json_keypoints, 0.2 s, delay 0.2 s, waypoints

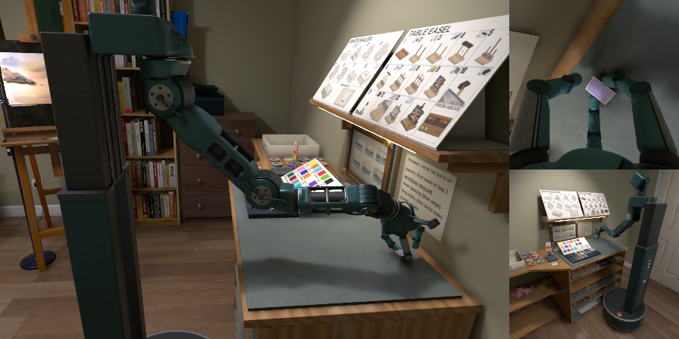R 737 -115 855, 43 7 -90, -89 -15 -44, 34, tips 0 -30 152, 20 12 154, -20 11 154. Base. Camera 186 -849 1361, 13 94 -32, 99 -13 3
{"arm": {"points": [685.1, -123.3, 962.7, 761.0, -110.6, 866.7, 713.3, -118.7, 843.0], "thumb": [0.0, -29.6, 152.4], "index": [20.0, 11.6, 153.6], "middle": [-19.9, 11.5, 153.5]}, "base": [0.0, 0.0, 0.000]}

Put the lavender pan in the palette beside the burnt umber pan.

{"arm": {"points": [685.1, -123.5, 975.8, 754.4, -111.9, 876.6, 720.0, -117.7, 859.5], "thumb": [0.0, -29.8, 152.5], "index": [11.2, 6.7, 149.7], "middle": [-11.2, 6.7, 149.5]}, "base": [0.8, 0.0, 0.000]}
